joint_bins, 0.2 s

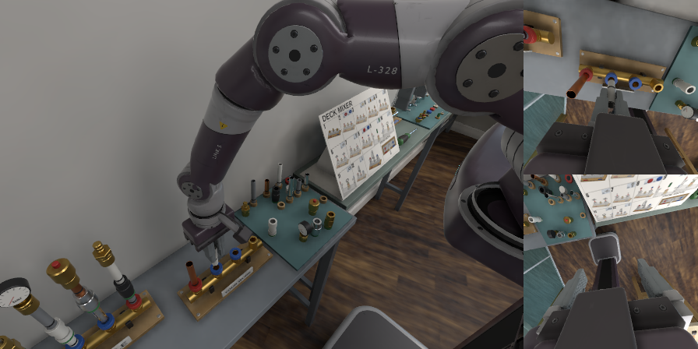R joints -13 4 15 127 0 34 13, 327 -124 383, 0 0 -100, 0 -100 0, 94. L joints 30 57 22 74 0 26 -30, 448 414 143, 0 0 -100, 0 -100 0, 14. Torso joints 941. Base. Camera 124 585 677, 54 -53 -65, -69 -72 1

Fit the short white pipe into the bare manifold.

128 128 128 128 128 128 128 255 128 133 128 124 128 127 128 0 128 128 128 128
